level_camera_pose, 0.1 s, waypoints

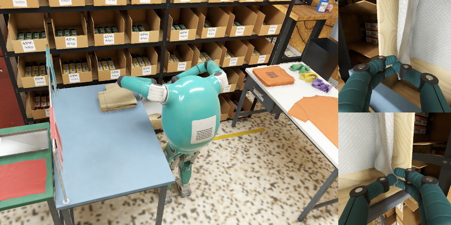R 136 1500 2046, -20 82 54, -29 -57 77, 0, tips 0 -5 142, 12 7 145, -12 6 144. L -50 1498 1984, -21 82 54, 26 58 -77, 0, tips 0 5 142, 12 -4 144, -12 -5 145. Base. Camera 2279, 6 65 76, 100 -10 0
R534875762480582554471443577000t500500500i500500500m500500500 L487874746479582554526558423000t500500500i500500500m500500500 B500500500

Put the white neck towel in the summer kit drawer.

R535878759481582553471443577000t500516490i500484492m500485493 L488877743480582553526557422000t500483490i500514492m500515492 B500499500
